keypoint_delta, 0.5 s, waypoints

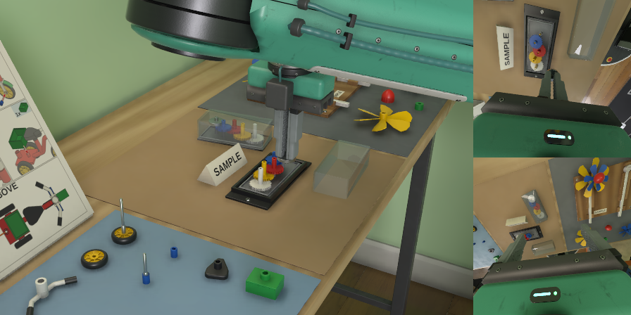R 49 265 1055, 0 100 0, 55 0 83, 110. L 76 424 824, 0 100 -1, 87 0 -49, 6. Camera 503, 0 47 88, 100 -1 0

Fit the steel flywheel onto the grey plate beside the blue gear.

R501500500500499500500500500 L502509573500500501500500501
